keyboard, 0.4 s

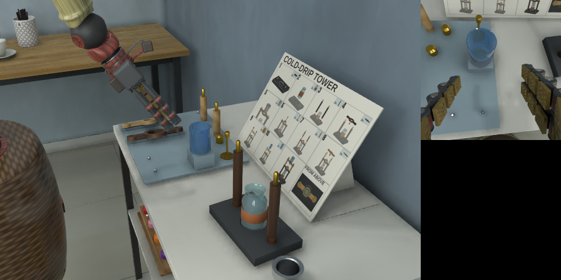R -120 490 1022, 58 81 7, 31 -14 -94, 86. Base. Camera 664, -1 48 88, 100 2 0

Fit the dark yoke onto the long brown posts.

> a50 f24 w78 k4 q15 j1
